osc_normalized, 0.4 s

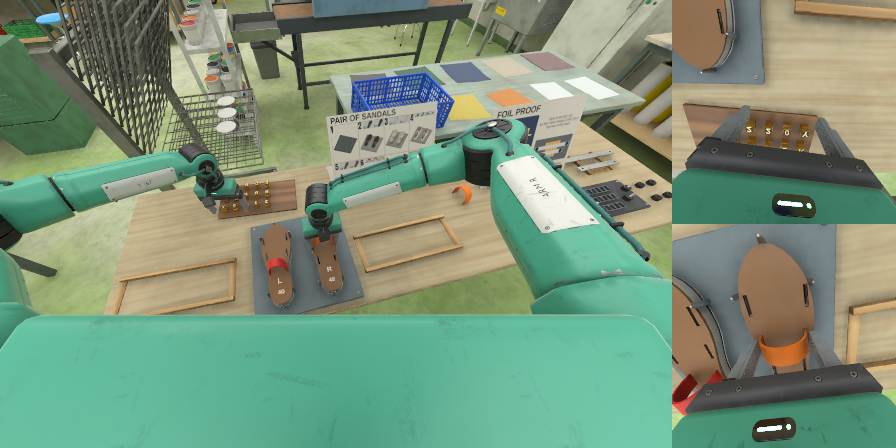R 480 44 858, 0 0 -100, 24 -97 0, 72. L 583 361 900, 0 0 -100, -9 100 0, 98. Base. Head 0 57. Camera 126 2 1508, 55 0 -84, 0 -100 0

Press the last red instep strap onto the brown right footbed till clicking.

[0.001, 0.001, 0.016, 0.000, 0.000, 0.000, -0.40, 0.001, -0.001, 0.017, 0.000, 0.000, 0.000, -0.78, 0.000, 0.000, 0.000, 0.000, 0.000]
